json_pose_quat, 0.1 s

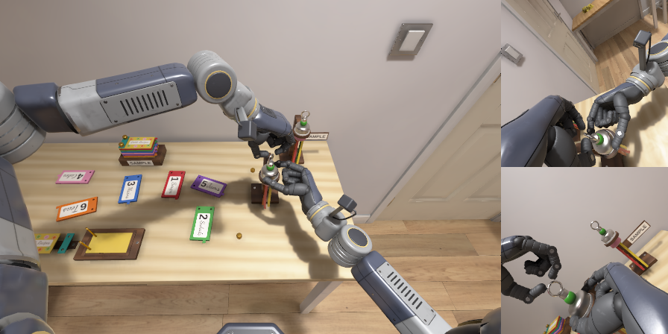R 480 -55 199, 37 93 1, 93 -37 -1, 23, tips 16 20 125, 17 72 125, 7 45 63, -10 43 56, -22 42 51. L 485 -48 259, 1 1 -100, -32 95 0, 5, tips 17 -32 107, 18 -61 108, 6 -43 74, -10 -40 66, -21 -39 60. Base. Head 0 49. Camera 110 0 655, 65 0 -76, 0 -100 0
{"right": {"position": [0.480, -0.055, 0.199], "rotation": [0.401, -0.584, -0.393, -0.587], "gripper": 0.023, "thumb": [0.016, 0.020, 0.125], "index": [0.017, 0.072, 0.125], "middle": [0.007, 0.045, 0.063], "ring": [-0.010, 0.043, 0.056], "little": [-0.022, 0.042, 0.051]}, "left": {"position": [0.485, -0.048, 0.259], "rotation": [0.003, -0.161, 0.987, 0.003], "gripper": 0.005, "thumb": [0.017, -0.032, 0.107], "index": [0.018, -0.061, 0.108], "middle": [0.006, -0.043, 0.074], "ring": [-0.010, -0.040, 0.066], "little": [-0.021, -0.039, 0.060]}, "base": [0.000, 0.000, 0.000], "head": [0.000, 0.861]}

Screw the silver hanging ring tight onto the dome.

{"right": {"position": [0.481, -0.055, 0.199], "rotation": [0.400, -0.584, -0.394, -0.587], "gripper": 0.008, "thumb": [0.015, 0.051, 0.116], "index": [0.020, 0.041, 0.114], "ring": [-0.010, 0.043, 0.055], "little": [-0.021, 0.041, 0.052]}, "left": {"position": [0.485, -0.048, 0.260], "rotation": [0.000, -0.323, 0.946, -0.001], "gripper": 0.006, "middle": [0.006, -0.044, 0.073], "little": [-0.022, -0.039, 0.059]}}
